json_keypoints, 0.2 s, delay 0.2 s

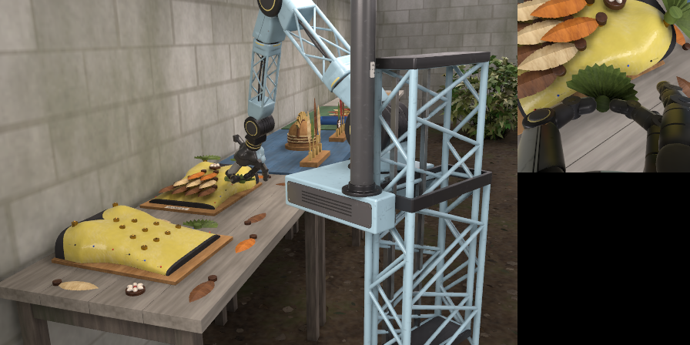R 765 -47 889, 55 -7 -83, -1 -100 8, 20, tips 0 -24 158, 30 98 175, 0 19 160, -30 98 175. Base. Camera -791 1042 1399, 77 -58 -25, -61 -79 -4
{"arm": {"points": [698.6, -38.7, 989.3, 764.8, -27.5, 887.9, 764.4, -67.0, 891.0], "thumb": [0.0, -23.7, 158.1], "index": [30.3, 97.9, 175.0], "middle": [0.0, 19.2, 160.2], "ring": [-30.3, 97.8, 175.0]}, "base": [0.0, 0.0, 0.000]}

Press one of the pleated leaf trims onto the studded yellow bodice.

{"arm": {"points": [700.8, -9.9, 1004.1, 766.3, -3.6, 902.9, 767.1, -28.5, 905.0], "thumb": [0.0, -17.7, 155.1], "index": [30.3, 93.9, 176.0], "middle": [0.0, 8.2, 154.3], "ring": [-30.3, 93.8, 176.0]}, "base": [-0.1, 0.0, 0.000]}
